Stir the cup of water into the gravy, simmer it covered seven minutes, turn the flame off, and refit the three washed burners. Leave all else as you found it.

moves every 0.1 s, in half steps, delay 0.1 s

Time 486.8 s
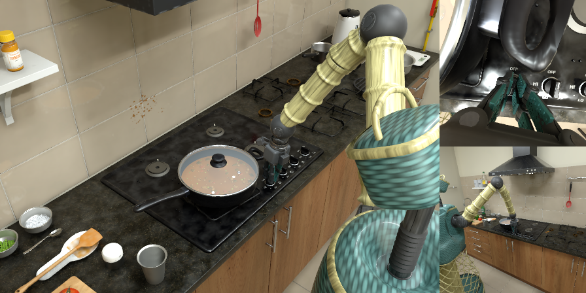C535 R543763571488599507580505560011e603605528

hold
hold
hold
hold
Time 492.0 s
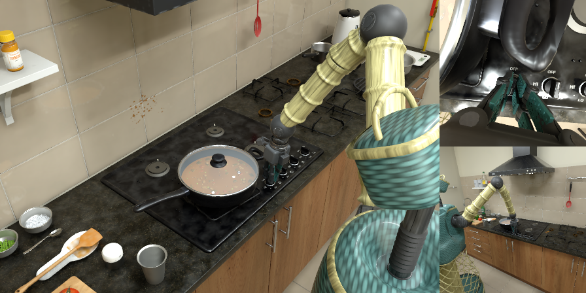C535 R543763571488599507580505560011e603605528

hold
hold
hold
hold
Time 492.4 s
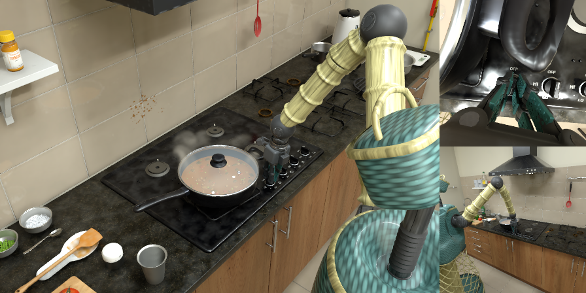C535 R543763571488599507580505560011e603605528

hold
hold
hold
hold
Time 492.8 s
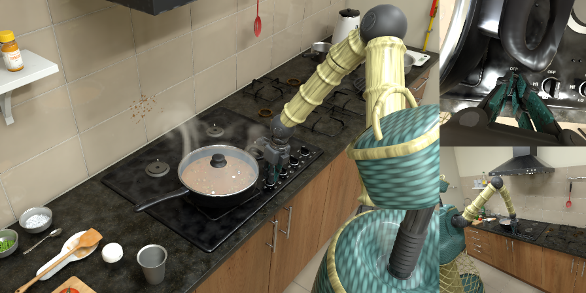C535 R543763571488599507580505560011e603605528

hold
hold
hold
hold
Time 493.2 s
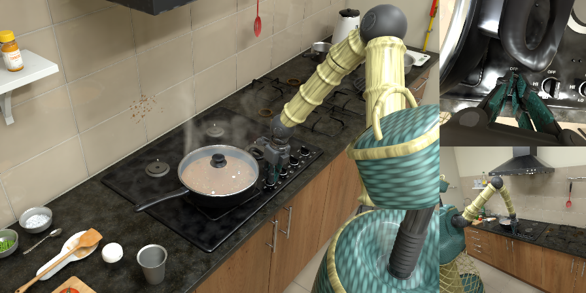C535 R543763571488599507580505560011e603605528

hold
hold
hold
hold
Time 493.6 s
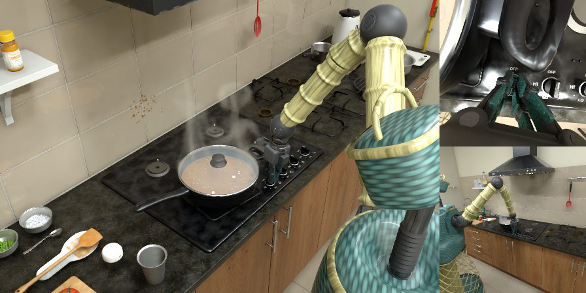C535 R543763571488599507580505560011e603605528

hold
hold
hold
hold
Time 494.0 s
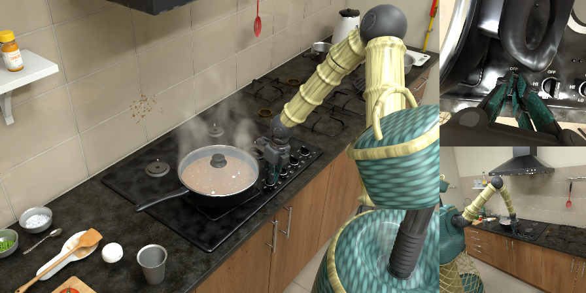C535 R543763571488599507580505560011e603605528

hold
hold
hold
hold
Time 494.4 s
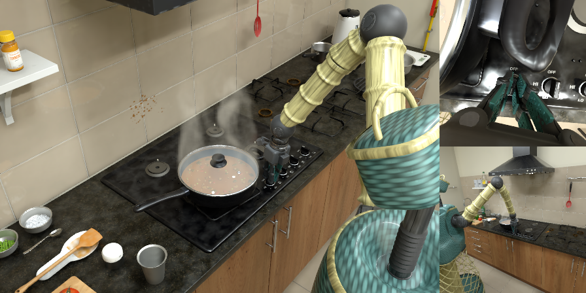C535 R543763571488599507580505560011e603605528

hold
hold
hold
hold
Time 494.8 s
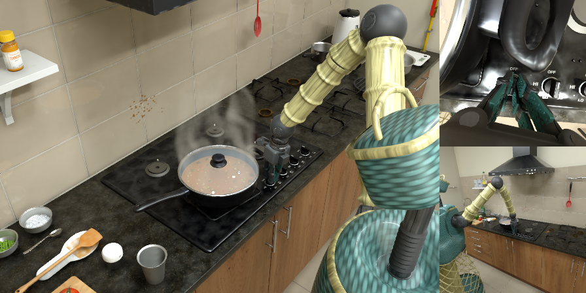C535 R543763571488599507580505560011e603605528

hold
hold
hold
hold
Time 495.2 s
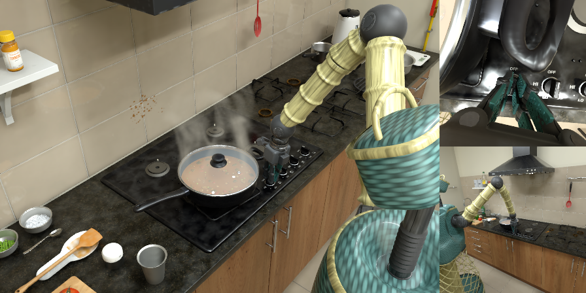C535 R544763571488599507580505560011e603605528

hold
hold
hold
hold
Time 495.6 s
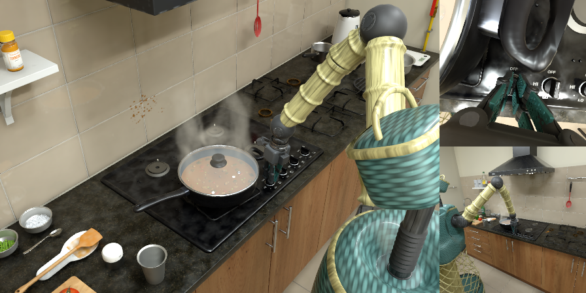C535 R544763571488599507580505560011e603605528

hold
hold
hold
hold
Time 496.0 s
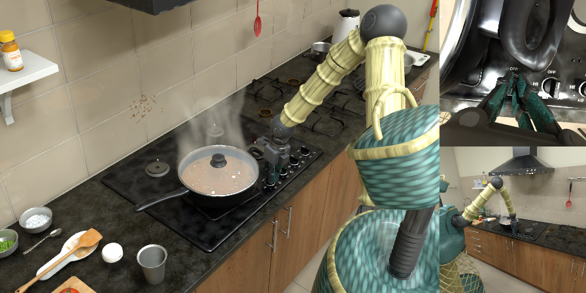C535 R544763571488599507580505560011e603605528

hold
hold
hold
hold
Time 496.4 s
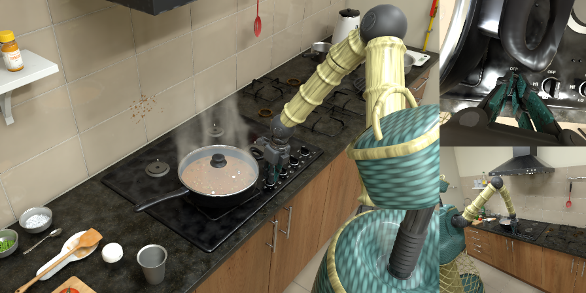C535 R544763571488599507580505560011e603605528

hold
hold
hold
hold
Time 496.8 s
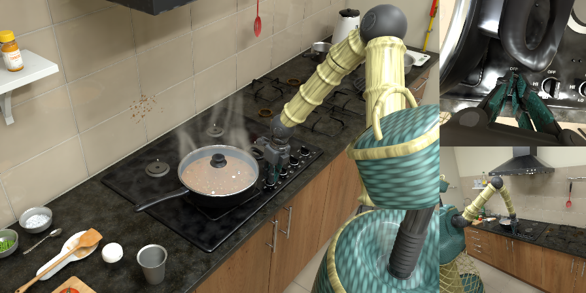C535 R544763571488599507580505560011e603605528

hold
hold
hold
hold
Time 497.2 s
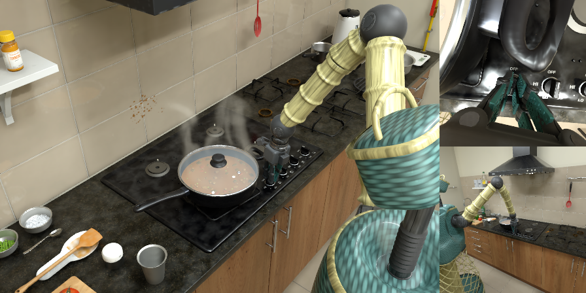C535 R544763571488599507580505560011e603605528

hold
hold
hold
hold
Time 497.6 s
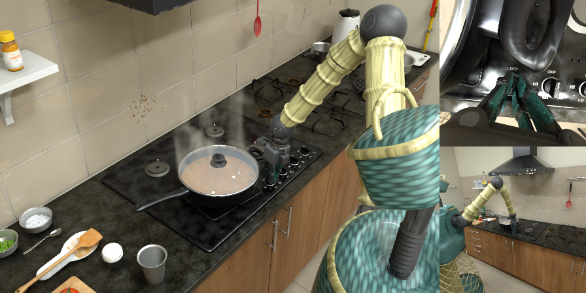C535 R544763571488599507580505560011e603605528

hold
hold
hold
hold
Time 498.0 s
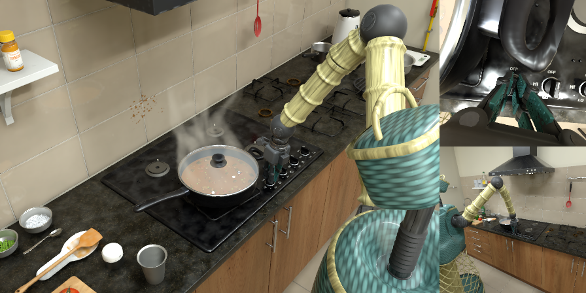C535 R544763571488599507580505560011e603605528

hold
hold
hold
hold
